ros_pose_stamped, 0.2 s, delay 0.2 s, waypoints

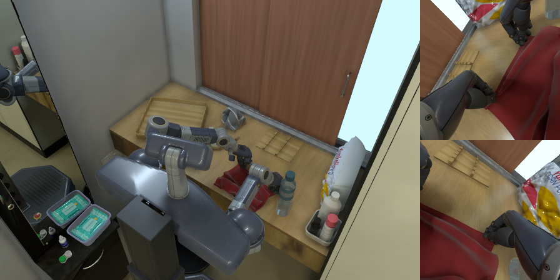R 558 -75 811, -3 1 -100, 95 -31 -3, 0, tips 15 54 122, 23 49 125, 5 49 125, -12 47 122, -27 49 109. L 597 107 813, -2 2 -100, -74 67 3, 0, tips 14 -42 125, 20 -51 126, 3 -45 125, -12 -47 121, -28 -49 109. Base. Camera -453 -498 2235, 55 43 -72, 60 -80 -1
right_pose: {position: {x: 0.5580, y: -0.0754, z: 0.8114}, orientation: {x: -0.810, y: -0.586, z: 0.009, w: 0.014}}
right_gripper: {position: 0.0000}
right_thumb: {thumb_x: 0.0151, thumb_y: 0.0537, thumb_z: 0.1224}
right_index: {index_x: 0.0233, index_y: 0.0490, index_z: 0.1247}
right_middle: {middle_x: 0.0049, middle_y: 0.0486, middle_z: 0.1249}
right_ring: {ring_x: -0.0125, ring_y: 0.0473, ring_z: 0.1220}
right_little: {little_x: -0.0272, little_y: 0.0493, little_z: 0.1094}
left_pose: {position: {x: 0.5975, y: 0.1071, z: 0.8125}, orientation: {x: 0.404, y: -0.915, z: -0.014, w: 0.005}}
left_gripper: {position: 0.0000}
left_thumb: {thumb_x: 0.0140, thumb_y: -0.0422, thumb_z: 0.1254}
left_index: {index_x: 0.0204, index_y: -0.0514, index_z: 0.1259}
left_middle: {middle_x: 0.0028, middle_y: -0.0448, middle_z: 0.1246}
left_ring: {ring_x: -0.0121, ring_y: -0.0472, ring_z: 0.1211}
left_little: {little_x: -0.0276, little_y: -0.0490, little_z: 0.1094}
base: {forward: 0.0000, left: 0.0000, turn_left: 0.000}

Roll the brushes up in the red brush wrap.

right_pose: {position: {x: 0.5573, y: -0.0759, z: 0.8102}, orientation: {x: -0.810, y: -0.586, z: 0.015, w: 0.020}}
right_thumb: {thumb_x: 0.0187, thumb_y: 0.0768, thumb_z: 0.1097}
right_index: {index_x: 0.0196, index_y: 0.0366, index_z: 0.1189}
right_middle: {middle_x: 0.0051, middle_y: 0.0403, middle_z: 0.1208}
right_ring: {ring_x: -0.0125, ring_y: 0.0472, ring_z: 0.1220}
right_little: {little_x: -0.0280, little_y: 0.0500, little_z: 0.1094}
left_pose: {position: {x: 0.5981, y: 0.1073, z: 0.8112}, orientation: {x: 0.403, y: -0.915, z: -0.022, w: 0.006}}
left_thumb: {thumb_x: 0.0187, thumb_y: -0.0746, thumb_z: 0.1101}
left_index: {index_x: 0.0193, index_y: -0.0318, index_z: 0.1173}
left_middle: {middle_x: 0.0047, middle_y: -0.0386, middle_z: 0.1211}
left_ring: {ring_x: -0.0121, ring_y: -0.0473, ring_z: 0.1212}
left_little: {little_x: -0.0270, little_y: -0.0492, little_z: 0.1093}
base: {forward: 0.0000, left: 0.0000, turn_left: 0.001}
